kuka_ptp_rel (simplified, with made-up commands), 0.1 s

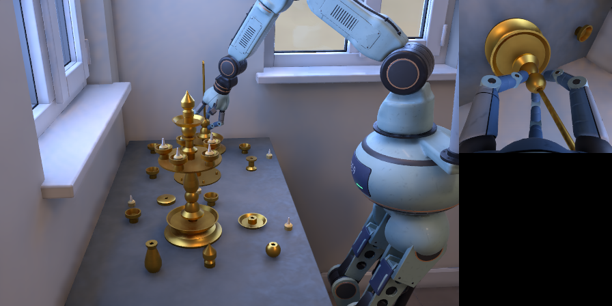R joints 34 45 96 -2 6 7, 525 -374 108, 37 -31 -88, 69 -54 48, 32, tips 0 -22 145, 20 13 147, -22 14 147. Torso joints 308. Base. Camera 521 1183 648, -5 -92 -39, -100 5 -1

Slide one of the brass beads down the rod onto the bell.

PTP_REL {A1 0.00, A2 -0.27, A3 0.09, A4 0.08, A5 0.18, A6 -0.08}
GRIP(38.4)
SET_thumb({thumb_x 0.0, thumb_y -2.6, thumb_z 0.4})
SET_index({index_x 2.4, index_y 1.4, index_z 0.2})
SET_middle({middle_x -1.5, middle_y 1.5, middle_z 0.2})
